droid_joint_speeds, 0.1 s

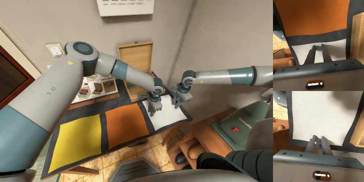R joints 100 67 -120 121 -98 70 -43, 472 -388 14, 0 0 -100, 99 13 0, 27. L joints 99 -13 -116 94 98 -61 20, 447 -186 14, 0 0 -100, 99 13 0, 26. Torso joints 605. Head -11 46. Camera 133 -19 591, 68 -14 -72, -20 -98 0

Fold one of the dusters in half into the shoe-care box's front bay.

[0.00, 0.00, 0.00, 0.00, 0.00, 0.00, 0.00, 0.79, 0.00, 0.00, 0.00, 0.00, 0.00, 0.00, 0.00, 0.80, 0.000, 0.00, 0.00]
